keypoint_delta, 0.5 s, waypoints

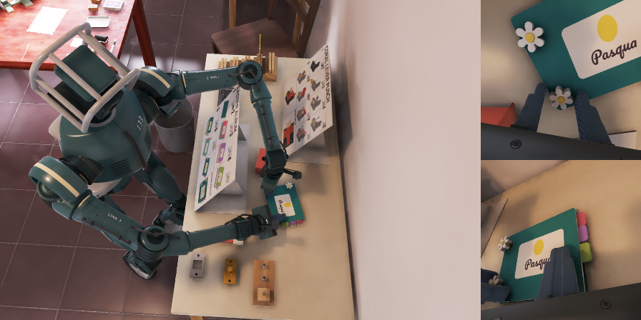R 172 1326 583, 73 52 44, 28 36 -89, 0. L 137 1325 700, 0 100 0, -44 0 -90, 37. Base. Camera 1354, 1 85 53, 100 -2 0

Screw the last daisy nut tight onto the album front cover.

R500502499500502499499502499 L500500499560499509440499495 B500500500
